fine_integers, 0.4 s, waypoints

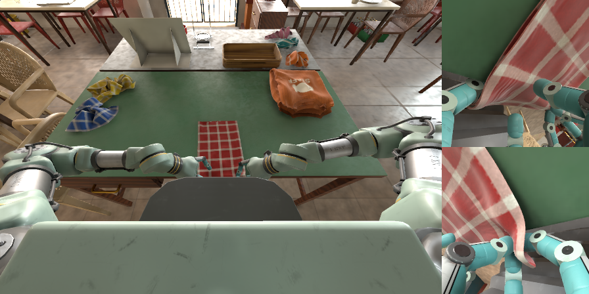R 305 -75 817, 6 55 -83, -89 -36 -30, 0, tips 0 -8 144, 10 3 144, -6 1 143. L 312 57 817, 9 -60 -80, 94 -20 26, 41, tips 0 30 146, 24 -15 146, -24 -14 147. Base. Head 0 58. Camera 94 0 1388, 53 0 -85, 0 -100 0
30523,-7506,81686,-22007,13637,3461,0,0,-758,14431,955,313,14438,-626,115,14296,31237,5653,81680,20386,15138,-4042,4075,0,2956,14618,2370,-1457,14644,-2402,-1387,14651,0,0,0,-5,10124

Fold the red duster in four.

30526,-7513,81675,-22003,13639,3460,3353,0,1746,12570,-2467,-1457,11452,2448,-1406,11442,31230,6053,81816,20388,15132,-4043,3042,0,2310,14717,1970,-1157,14644,-2002,-1187,14651,-1,-2,-2,-33,10099
